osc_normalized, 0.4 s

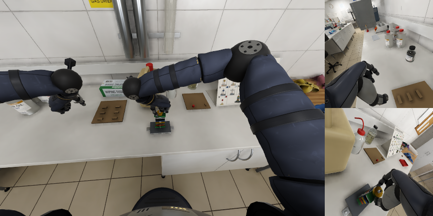R 489 0 150, 0 0 -100, 49 -87 0, 14, tips 8 26 124, 17 65 125, 6 44 65, -10 41 58, -21 41 52. L 497 400 201, 38 7 -92, 17 -98 0, 39, tips 15 -9 124, 15 -84 125, 7 -44 74, -10 -40 66, -21 -39 60. Base. Camera 131 -2 562, 68 -2 -73, -3 -100 0

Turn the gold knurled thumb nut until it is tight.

[0.001, -0.002, 0.000, -0.001, -0.002, -0.219, 0.99, 0.026, 0.002, -0.003, 0.000, 0.000, 0.000, 0.000, 0.006, -0.010, 0.001, 0.010, -0.009, -0.002, 0.006, -0.004, 0.000, 0.000, 0.000, 0.000, 0.000, 0.000, 0.19, 0.000, 0.000, 0.000, 0.000, 0.000, 0.000, 0.000, 0.000, 0.000, 0.000, 0.000, 0.000, 0.000, 0.000, 0.000, 0.000, 0.000, 0.000]
